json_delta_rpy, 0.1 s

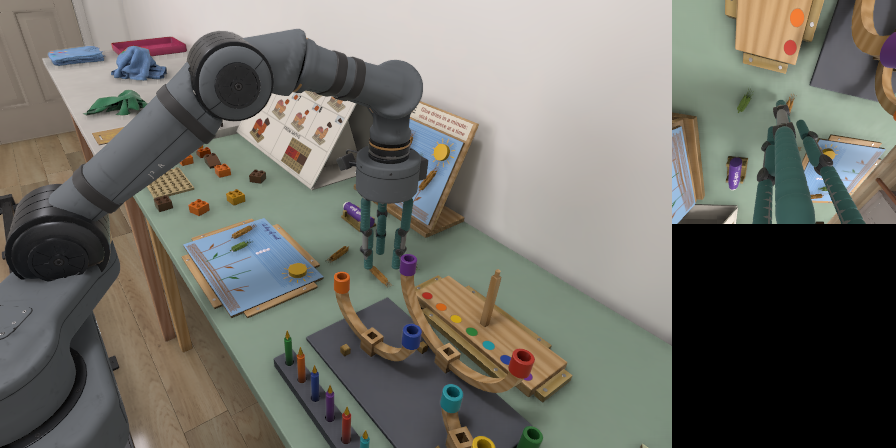R 614 38 780, 1 0 -100, -56 -83 0, 41. Base. Camera 179 -456 1276, 47 69 -55, 83 -56 1

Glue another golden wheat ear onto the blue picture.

{"arm": {"position": {"x": -0.9, "y": 0.8, "z": -7.9}}}
